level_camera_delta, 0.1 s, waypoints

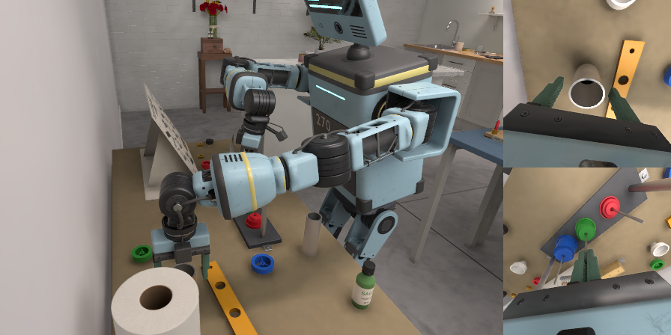R 4 462 923, -14 99 2, -14 0 -99, 3. L -126 551 558, 0 100 0, 95 0 30, 84. Base. Camera 1513, 2 45 89, 100 -4 0

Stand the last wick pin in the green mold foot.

R500501500500499500515 L500500500500500500466 B499500500
